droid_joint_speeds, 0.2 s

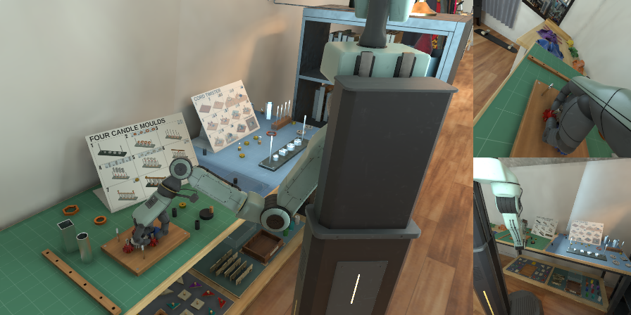R joints -80 19 100 27 -90 -39, 77 574 34, -1 4 -100, -59 81 4, 8, tips 22 36 128, 24 73 130, 8 54 76, -13 51 68. Torso joints 631. Base. Camera -801 357 821, 88 -5 -47, -4 -100 3

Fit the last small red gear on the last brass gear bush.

[0.00, 0.00, 0.00, 0.00, 0.00, 0.00, 0.86, 0.000, -0.016, 0.005, -0.005, 0.021, 0.000, 0.000, -0.002, 0.036, 0.000, -0.006, 0.033, 0.000, 0.000, 0.000, 0.00]
